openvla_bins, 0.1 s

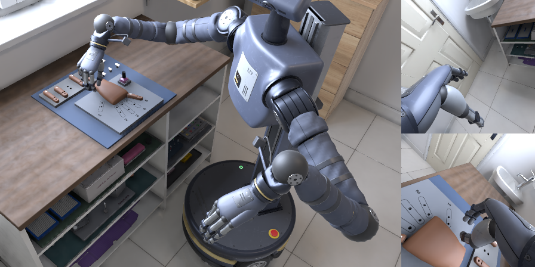R -388 -177 1426, -10 73 67, -38 60 -70, 22, tips 15 28 124, 24 65 125, 6 65 125, -10 41 65, -22 39 58. L 63 211 912, -8 68 72, 95 -17 27, 96, tips 15 12 123, 21 -106 124, 4 -106 125, -13 -107 122, -28 -104 102. Base. Camera 1032, 8 -68 -73

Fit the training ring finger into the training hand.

109 128 126 129 133 133 60 128 128 128 128 128 128 128 128 128 128 128 128 128 128 129 128 128 128 128 128 128 255 128 128 128 128 128 128 128 128 128 128 128 128 128 128 128 128 128 128
